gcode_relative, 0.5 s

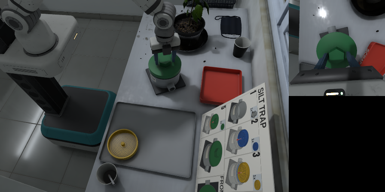R 642 0 127, -1 0 -100, 93 36 0, 61. Base. Camera 746 -618 819, -19 51 -84, 97 21 -9

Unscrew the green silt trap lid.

G91 G1 X0.0 Y0.5 Z0.4 A0.0 B0.1 C-3.4 S6.3
